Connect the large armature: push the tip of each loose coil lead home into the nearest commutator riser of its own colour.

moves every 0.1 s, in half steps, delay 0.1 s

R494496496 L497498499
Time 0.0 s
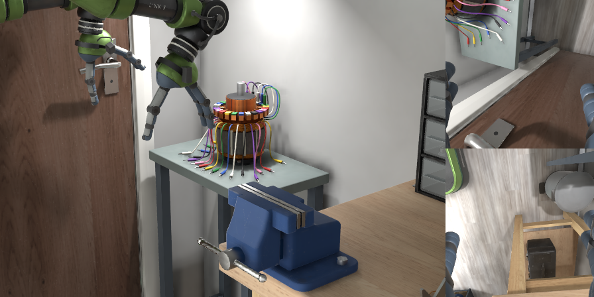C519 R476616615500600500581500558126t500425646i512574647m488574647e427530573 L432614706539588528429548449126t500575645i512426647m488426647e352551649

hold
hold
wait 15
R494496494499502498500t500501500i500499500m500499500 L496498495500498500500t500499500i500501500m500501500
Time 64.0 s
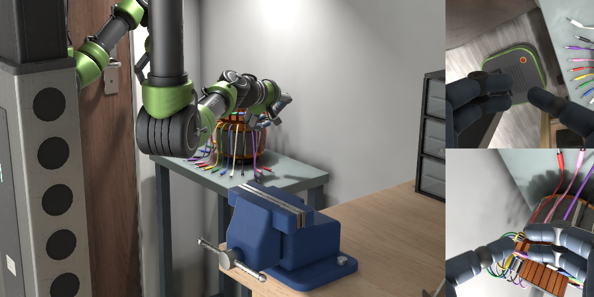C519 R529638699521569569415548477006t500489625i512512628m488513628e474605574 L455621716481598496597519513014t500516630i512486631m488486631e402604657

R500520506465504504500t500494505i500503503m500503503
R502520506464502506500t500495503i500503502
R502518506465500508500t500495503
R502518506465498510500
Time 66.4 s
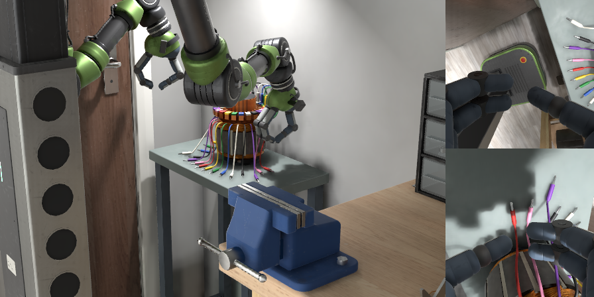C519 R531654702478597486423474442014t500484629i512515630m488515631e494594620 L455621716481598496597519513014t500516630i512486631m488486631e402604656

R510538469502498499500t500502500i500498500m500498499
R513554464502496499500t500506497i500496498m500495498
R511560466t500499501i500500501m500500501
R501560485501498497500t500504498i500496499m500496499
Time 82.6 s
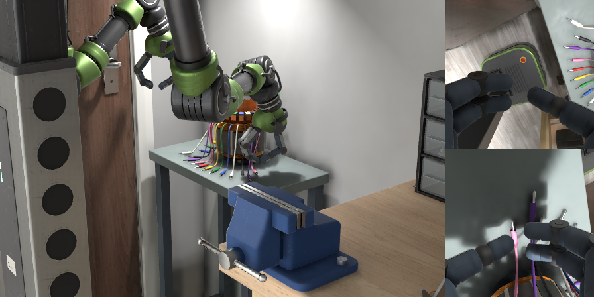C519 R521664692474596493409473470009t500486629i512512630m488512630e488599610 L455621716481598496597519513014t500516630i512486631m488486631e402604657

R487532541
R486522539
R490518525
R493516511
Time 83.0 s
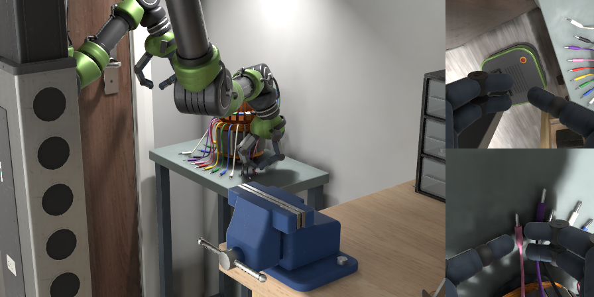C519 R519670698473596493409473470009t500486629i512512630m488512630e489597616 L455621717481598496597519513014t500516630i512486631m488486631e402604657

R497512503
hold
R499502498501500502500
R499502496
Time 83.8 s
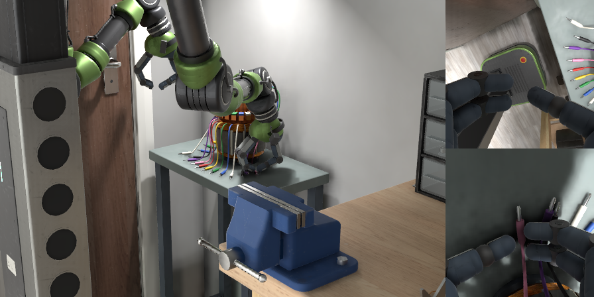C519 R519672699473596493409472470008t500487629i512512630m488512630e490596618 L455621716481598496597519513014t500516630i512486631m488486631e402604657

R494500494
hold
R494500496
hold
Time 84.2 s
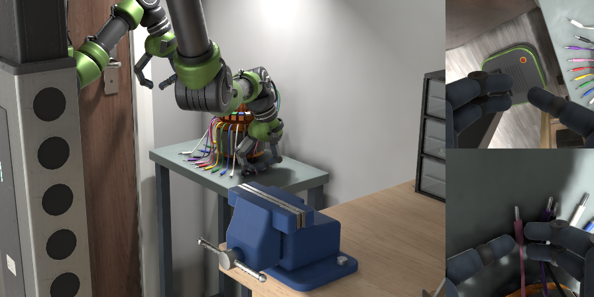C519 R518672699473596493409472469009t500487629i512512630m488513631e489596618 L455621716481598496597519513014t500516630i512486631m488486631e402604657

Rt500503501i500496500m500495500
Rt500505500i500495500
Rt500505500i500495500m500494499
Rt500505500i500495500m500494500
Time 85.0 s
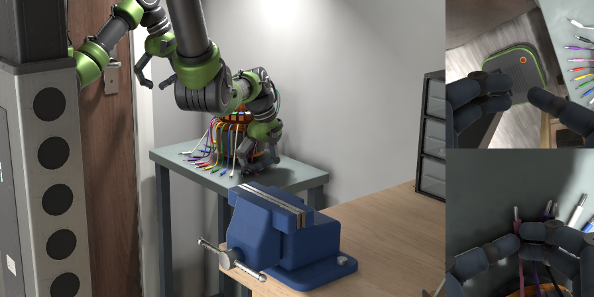C519 R518672699473596493409472470000t500491630i512509631m488505632e489596618 L455621716481598496597519513014t500516630i512486631m488486631e402604657

Rt500505497i500496498m500497497
Rm500497498
hold
hold
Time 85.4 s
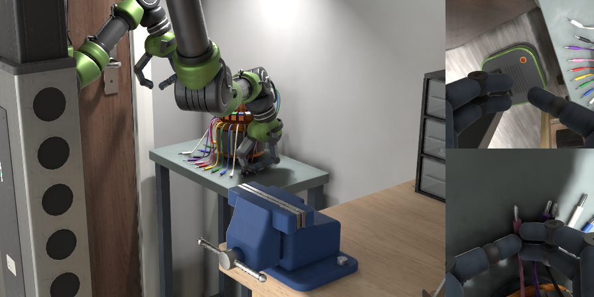C519 R518672699473596493409472470000t500493629i512508631m488505631e489596618 L455621716481598496597519513014t500516630i512486631m488486631e402604657

Rt500505497i500495498m500496497
hold
R499496498t500506497i500494498m500495497
R499492498i500494497
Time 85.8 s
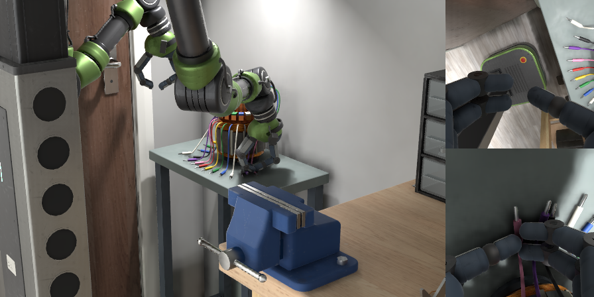C519 R518672699473596493409472470000t500493629i512509631m488505631e489596618 L455621716481598496597519513014t500516630i512486631m488486631e402604657

R499484498t500507496i500493496m500494496
R499476498
R499480498t500508495i500492496
Ri500492495m500493495
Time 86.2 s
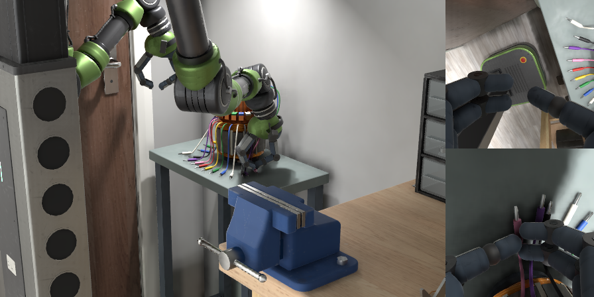C519 R518670699473596493409472470000t500493629i512508631m488505631e489596617 L455621716481598496597519513014t500516630i512486631m488486631e402604657

Rt500509494
Ri500491495m500492495
hold
Rt500510493i500490494
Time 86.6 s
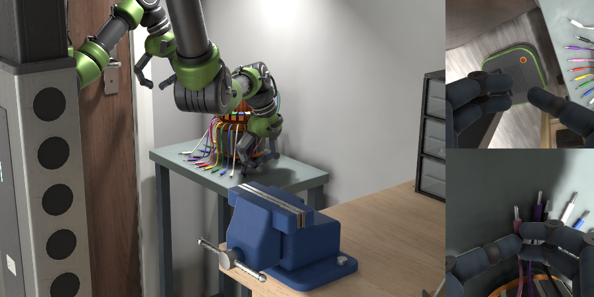C519 R518669699473596493409472470000t500493629i512509631m488505631e489597617 L455621716481598496597519513014t500516630i512486631m488486631e402604657

Rm500491494
Rt500511492
Ri500489494
Rt500512491i500489493
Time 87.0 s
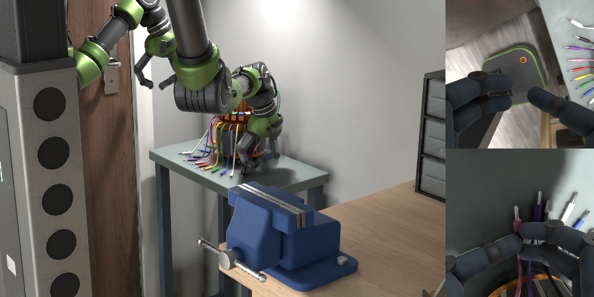C519 R518669699473596493409472470000t500493629i512509631m488505631e489597617 L455621716481598496597519513014t500516630i512486631m488486631e402604657

R502490493506502498500i500488493m500490493
R507464476524510496500t500513491
R509436459543516495500t500513490i500487492
R502414453556520495500
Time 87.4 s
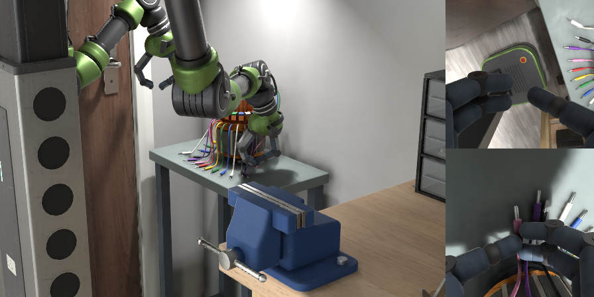C519 R519666698474597501408476470000t500493629i512509631m488505631e488598614 L455621717481598496597519513014t500516630i512486631m488486631e402604657

R491404457560520496500t500514489m500489492
R479404469562520495500
R467410484563520497500t500515488i500486491m500488491
R458422502561518499500
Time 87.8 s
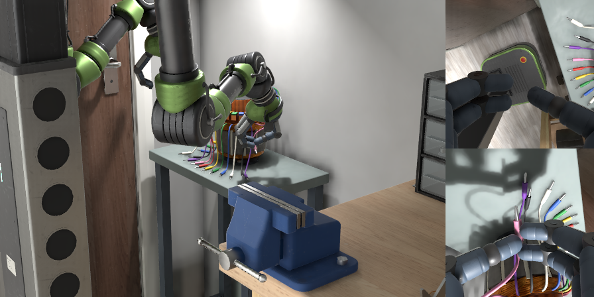C519 R517650692480591537404489475000t500493629i512509631m488504631e480605590 L455621716481598496597519513014t500516630i512486631m488486631e402604657

R454436514563518503500
R457450522561518506500t500516487i500485490m500487491
R464458525561520506500
R477462525562520508500
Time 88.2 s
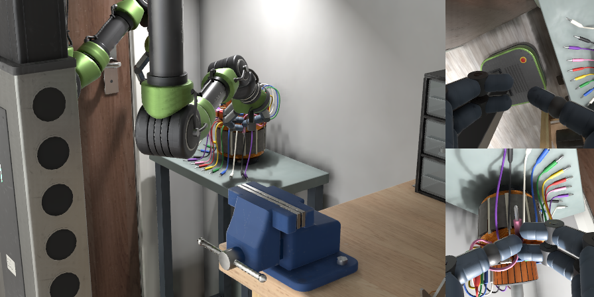C519 R510639695485571569401495484000t500493629i512509631m488504631e474605574 L455621716481598496597519513014t500516630i512486631m488486631e402604657

R488464526563520510500t500517486i500484489m500486490
R505466526562518512500
R518464527561514517500
R534466530560508521500
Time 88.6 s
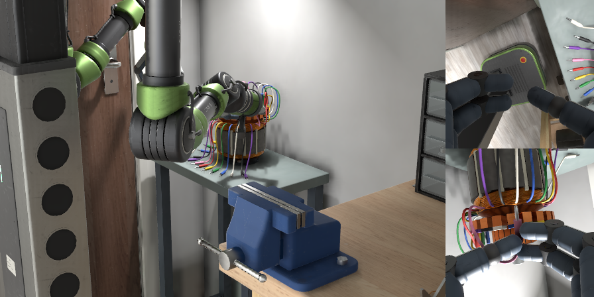C519 R509632701492541591400494494000t500493629i512509631m488504631e472604566 L455621716481598496597519513014t500516630i512486631m488486631e402604657

R544468533557502524500
R552476539552492526500
R554480545543482521500
R550490546532470506500
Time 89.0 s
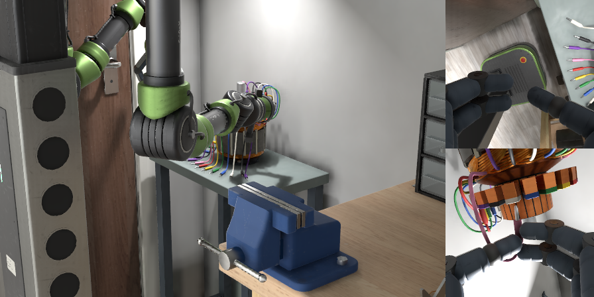C519 R517627707488508599402483489000t500493629i512509631m488504631e472605570 L455621716481598496597519513014t500516630i512486631m488486631e402604657

R541496545519462487500
R531502540508458469500
R520504531502462463500
R510504518501474472500
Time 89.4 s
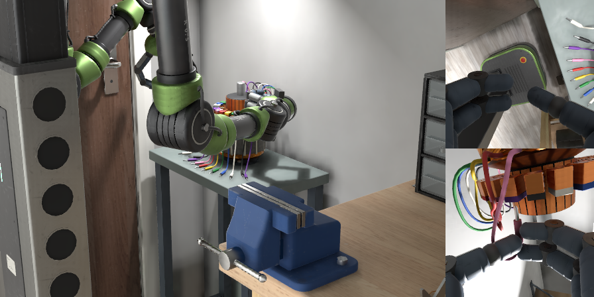C519 R524626715466499594406493466000t500493629i512509631m488504631e479605584 L455621716481598496597519513014t500516630i512486631m488486631e402604657

hold
hold
hold
hold
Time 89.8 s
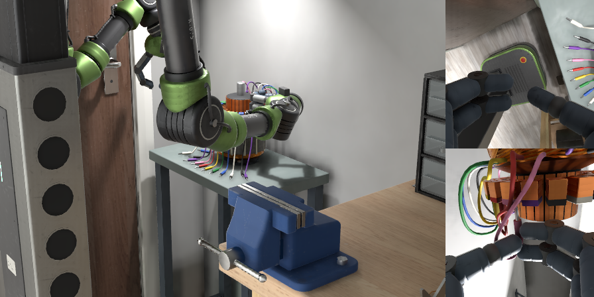C519 R525627716459502591409501459000t500493629i512509631m488504631e483604590 L455621716481598496597519513014t500516630i512486631m488486631e402604657

R499498503
R499498504499500503500
hold
hold
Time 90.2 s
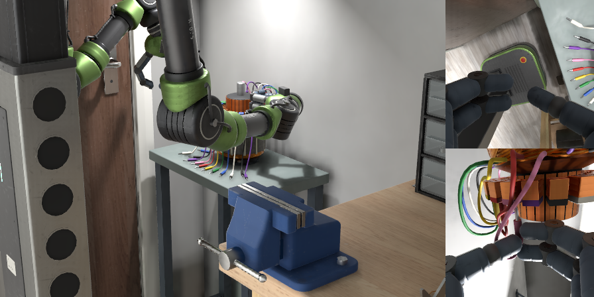C519 R525627717459502591409501459000t500493629i512509631m488504631e483604590 L455621716481598496597519513014t500516630i512486631m488486631e402604657

R499502498
R499506498
R499510498
R499510498
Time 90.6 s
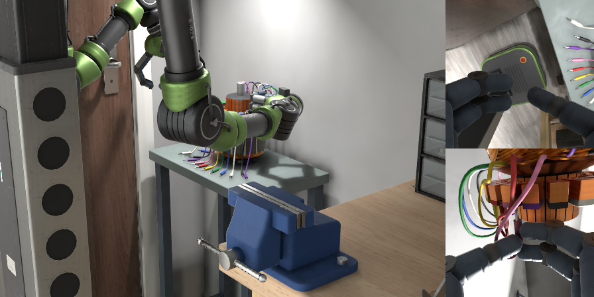C519 R525627717459502591409500459000t500493629i512509631m488504631e484604590 L455621716481598496597519513014t500516630i512486631m488486631e402604657

R499508498
hold
hold
hold
R499510498t500521481i500480486m500483487
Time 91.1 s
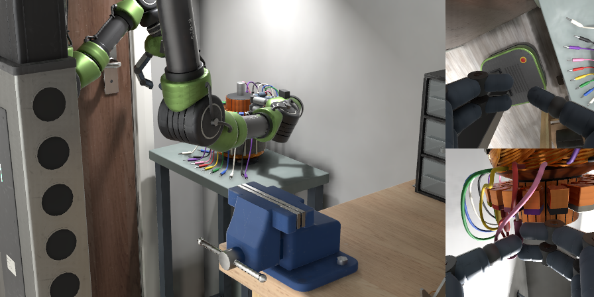C519 R525628717459502591409500459000t500493629i512509631m488504631e484604591 L455621716481598496597519513014t500516630i512486631m488486631e402604657

R499516498t500522480i500479485m500482486
R499524498
R499524498
hold
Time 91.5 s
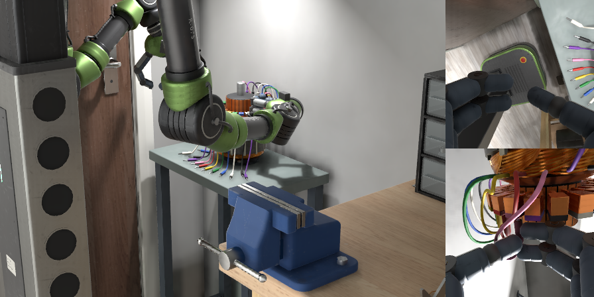C519 R525630717459501591409500459000t500493628i512509631m488503631e484604591 L455621716481598496597519513014t500516630i512486631m488486631e402604657

R499520498
hold
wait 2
R499504498
R499498498m500483486
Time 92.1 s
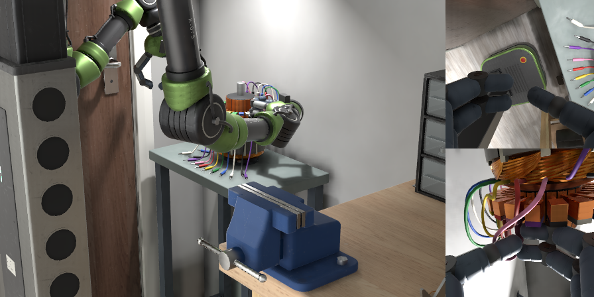C519 R525631717459501591409500459000t500493628i512509631m488503631e485604592 L455621716481598496597519513014t500516630i512486631m488486631e402604657

R499496496t500516486i500485489m500489490
Rt500502496i500496496m500502497
Rt500492501i500505499m500511500
Rt500490501i500507499m500511500
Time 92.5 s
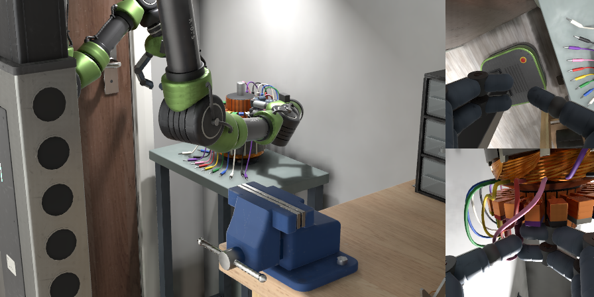C519 R525631717459502591409500459000t500493628i512509631m488505631e484604591 L455621717481598496597519513014t500516630i512486631m488486631e402604657

Rt500489503i500508500
Rt500492502i500504501
Rt500494501m500501500
R501498497i500499500
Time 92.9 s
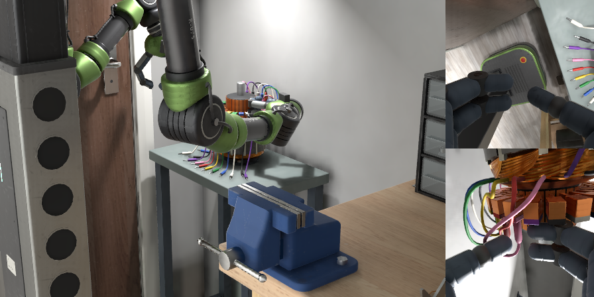C519 R525630717459502591409500459014t500484629i512515630m488515630e484604591 L455621716481598496597519513014t500516630i512486631m488486631e402604657

R503498490t500498501i500499500
R509496482
R513494470t500500501
R516490462t500501500
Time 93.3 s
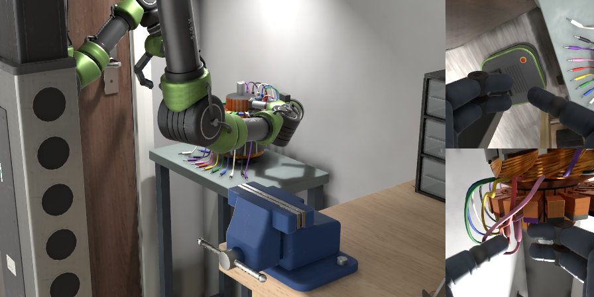C519 R525630716459502591409500459017t500481630i512515631m488515631e484604590 L455621716481598496597519513014t500516630i512486631m488486631e402604657

R512490468t500503499
hold
hold
Rt500501500
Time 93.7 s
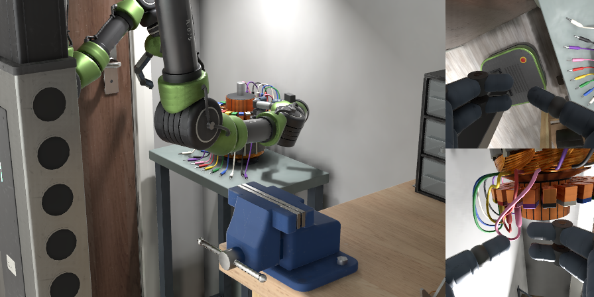C519 R528629711459502591409500459016t500482630i512515631m488515630e482605587 L455621716481598496597519513014t500516630i512486631m488486631e402604657

Rt500501500
R499500496499504496500
R494510483491516482500
R489520468482530466500
R484530461469538456500
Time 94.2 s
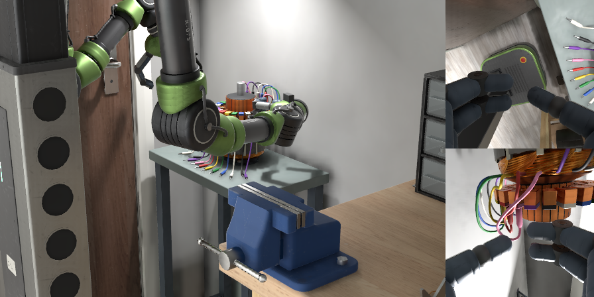C519 R528630709464507593407504463014t500484629i512515631m488515630e481605586 L455621716481598496597519513014t500516630i512486631m488486631e402604657

R484528461462540454500
R484526467460536459500
R485524476460530465500
R484526480458526470500
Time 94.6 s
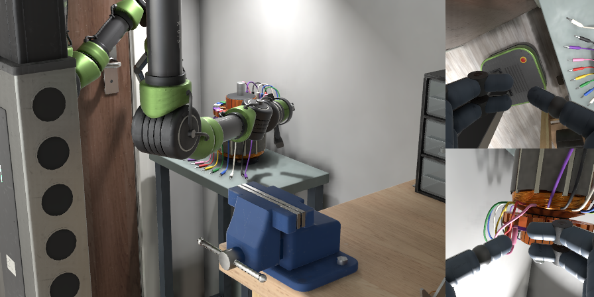C519 R525636703491533594404523482014t500484629i512515631m488515630e473605575 L455621716481598496597519513014t500516630i512486631m488486631e402604657

R484528480449524476500
R482530479440524481500
R480532480433520492500
R478532480429516502500
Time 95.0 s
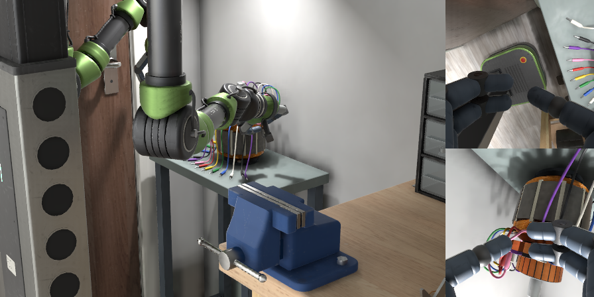C519 R523641700510560579406532487014t500484629i512515631m488515630e473605572 L455621716481598496597519513014t500516630i512486631m488486631e402604657

R481530483427508515500
R481528483428502524500
R486524484430494531500
R486522484432490537500
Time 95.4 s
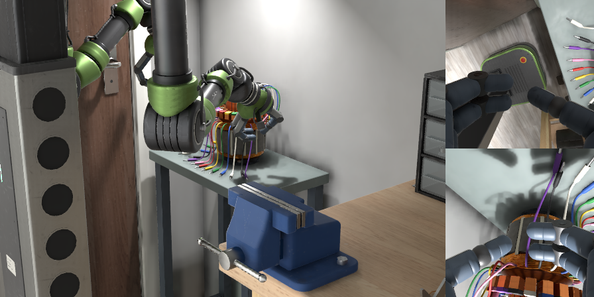C519 R520648696506588547403517482014t500484629i512515631m488515630e477605582 L455621716481598496597519513014t500516630i512486631m488486631e402604657

R488520485436486540500
R490520484439484543500
R490518484442480546500
R492514484450480543500
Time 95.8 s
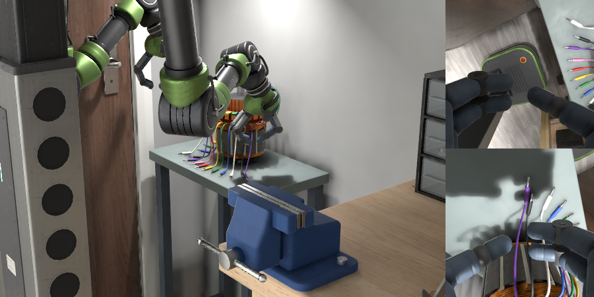C519 R518652693481598511405484473014t500484629i512515631m488515630e482603599 L455621716481598496597519513014t500516630i512486631m488486631e402604657

R494508489468486528500
hold
R499500496
hold
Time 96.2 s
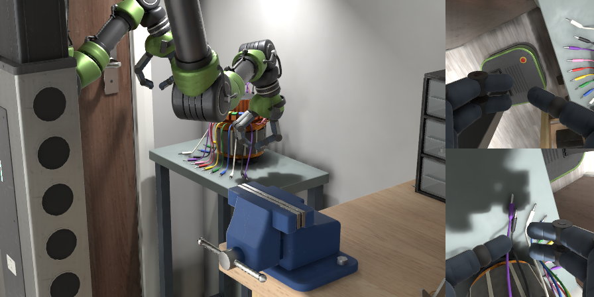C519 R516654691465593491411464471014t500484629i512515631m488515630e488599611 L455621717481598496597519513014t500516630i512486631m488486631e402604657

R499498498500500500500
R501498496503504501500
R502500489509518501500
R503500478516532503500
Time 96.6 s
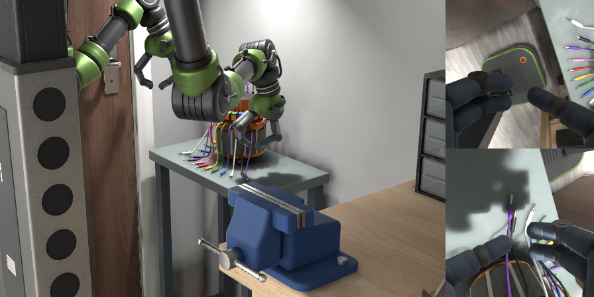C519 R516653691465593491411464471014t500484629i512515631m488515630e488599611 L455621716481598496597519513014t500516630i512486631m488486631e402604657

R503500471520542503500
R503498471520542503500
R502498482514528504500
R499498492507514502500
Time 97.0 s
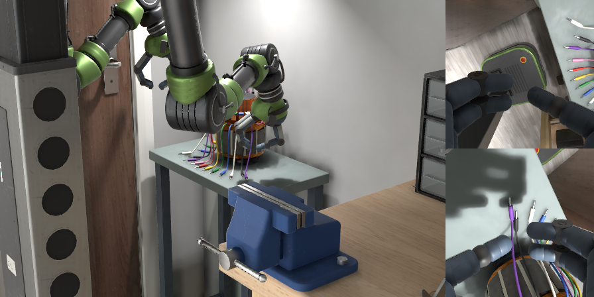C519 R517653687463592510407465489014t500484629i512515631m488515630e486602602 L455621716481598496597519513014t500516630i512486631m488486631e402604657

R499500498
hold
hold
R492514496511494502500
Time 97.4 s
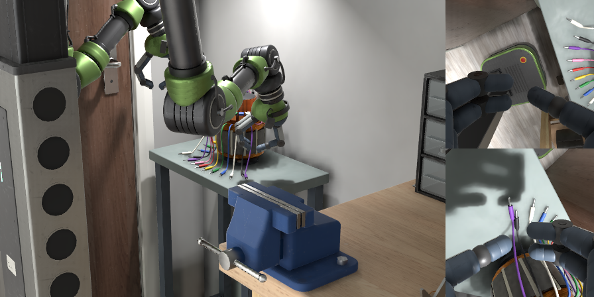C519 R517654687463592513407464492014t500484629i512515631m488515630e485603600 L455621717481598496597519513014t500516630i512486631m488486631e402604657

R487530494524490507500t500505497i500496498m500496498
R481544490531486510500t500502500i500497500m500497500
R484546491529488509500t500506497i500495498m500496498
R487550494519492506500t500500502i500500501m500500501
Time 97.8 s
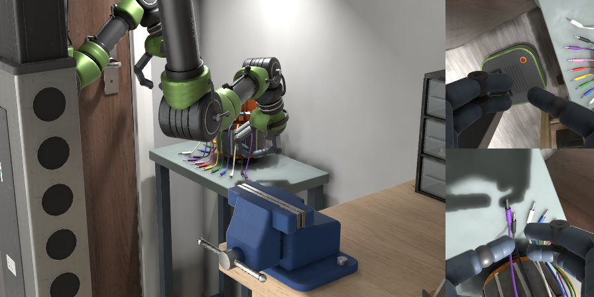C519 R515658687460589521409463483009t500487628i512513630m488513630e483604595 L455621716481598496597519513014t500516630i512486631m488486631e402604657

R494554500510496503500t500499501m500500501
R495548515504498501500
R495538529
R495528529
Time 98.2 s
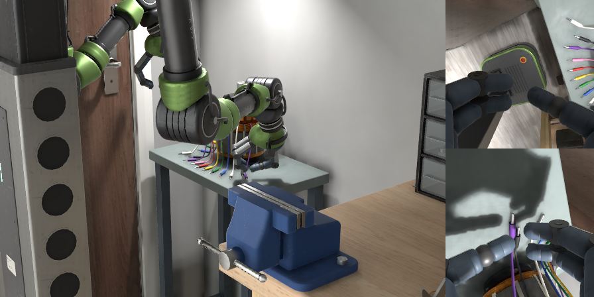C519 R514667688456586527411462476009t500487629i512512631m488512631e482604592 L455621716481598496597519513014t500516630i512486631m488486631e402604657

R497522520
R498516507
R498512501
hold
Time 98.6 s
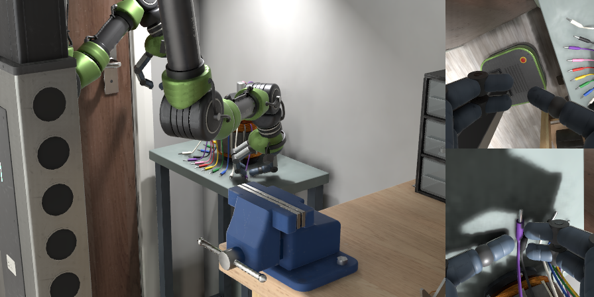C519 R513671691456586527411462476009t500486629i512512631m488512631e484604596 L455621716481598496597519513014t500516630i512486631m488486631e402604657

hold
Rt500499501
hold
Rt500499502
Rt500503501i500496500m500496500
Rt500504501i500495500m500495500
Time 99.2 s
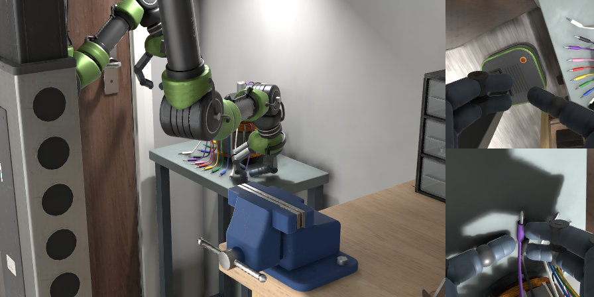C519 R513672691457586527410462476008t500487629i512513631m488512631e484604596 L455621716481598496597519513014t500516630i512486631m488486631e402604657

Rt500504501i500495500m500495500
Rt500504500i500501500m500495500
Rt500501499i500498499m500499499
Rt500504496i500495497m500497497
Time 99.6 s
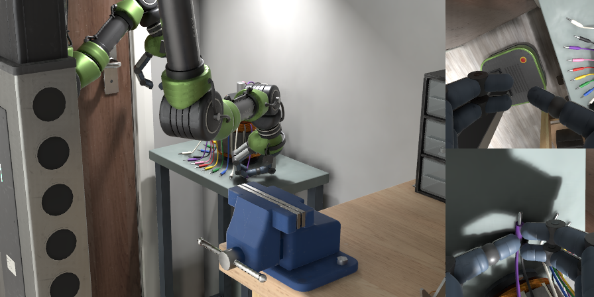C519 R513672691457586527411462476000t500492630i512510631m488507631e484604596 L455621716481598496597519513014t500516630i512486631m488486631e402604657

R502500499t500501499i500496499m500500499
R506500500t500502499i500496499m500499500
R513498502i500496499m500499500
R518498504t500503499
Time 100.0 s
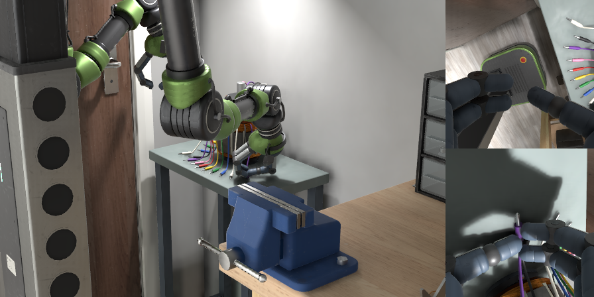C519 R513672691456586527411462476000t500493628i512509630m488506629e484604596 L455621716481598496597519513014t500516630i512486631m488486631e402604657

R521498505t500503498i500495498m500498499
R521498505t500504498
R518498504i500494497m500498499
R513498502t500505497i500493497m500498499
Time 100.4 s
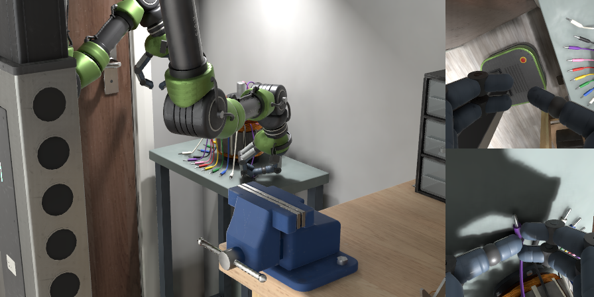C519 R517672692456586527411462476000t500493628i512509631m488504629e486603598 L455621716481598496597519513014t500516630i512486631m488486631e402604657

Rt500504497i500495497
Rt500501499i500498499m500499500
Rt500499500i500501500m500501500
Rt500498500i500503500m500503500
